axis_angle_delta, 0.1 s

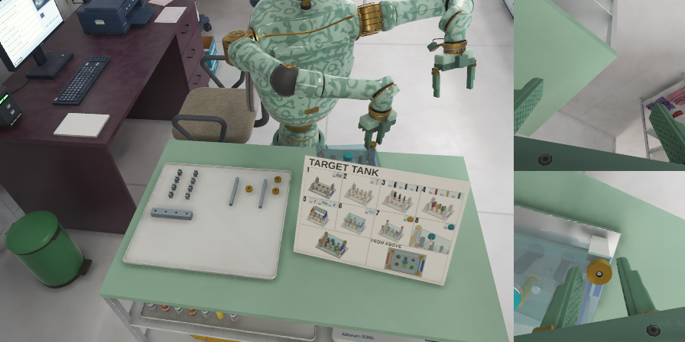R 456 97 113, 0 -2 -100, -17 99 -2, 36. L 428 378 231, 38 0 -92, 0 100 0, 110. Base. Camera 1312 -477 1056, -67 13 -73, 28 96 -8

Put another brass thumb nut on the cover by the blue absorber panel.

right position: 0.0 -0.4 1.8; rotation: 0.02 0.01 1.00 1.0; gripper: 3.9
left position: 0.0 0.0 0.0
base: 0.0 0.0 0.0
